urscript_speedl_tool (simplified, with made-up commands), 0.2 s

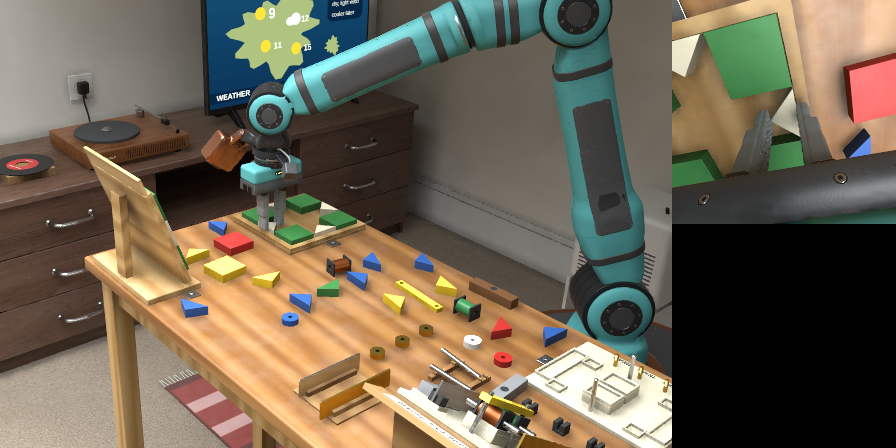R -104 673 1463, 0 100 0, -76 0 -65, 25. Base. Camera 702, 1 42 91, 100 -3 0

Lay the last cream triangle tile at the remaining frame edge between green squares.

speedl(in_tool([0.001, 0.002, 0.001, 0.01, 0.01, -0.01]), a=5)
rq_move(163)
set_base([0.000, 0.000, 0.00])
